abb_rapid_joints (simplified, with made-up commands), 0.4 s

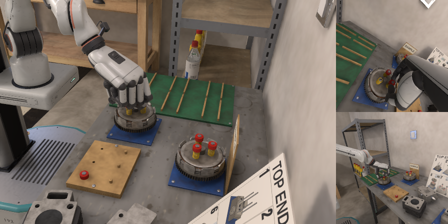R joints 40 10 103 21 39 -57, 589 -330 890, 6 -2 -100, 97 -24 6, 5, tips 24 46 154, 25 85 157, 9 62 104, -14 57 92, -30 56 84. Torso joints 335. Camera 803 -1034 1374, -11 82 -56, 98 17 5
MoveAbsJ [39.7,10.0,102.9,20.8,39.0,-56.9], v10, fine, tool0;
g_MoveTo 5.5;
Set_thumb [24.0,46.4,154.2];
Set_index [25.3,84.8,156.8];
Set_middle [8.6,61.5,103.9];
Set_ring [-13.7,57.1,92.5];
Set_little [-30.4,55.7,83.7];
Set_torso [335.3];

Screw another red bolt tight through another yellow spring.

MoveAbsJ [35.7,7.5,105.8,3.3,31.5,-23.9], v200, fine, tool0;
g_MoveTo 0.0;
Set_thumb [26.4,65.3,145.9];
Set_index [28.3,67.5,147.3];
Set_middle [8.6,61.4,96.6];
Set_ring [-13.6,57.1,86.6];
Set_little [-29.3,57.1,77.8];
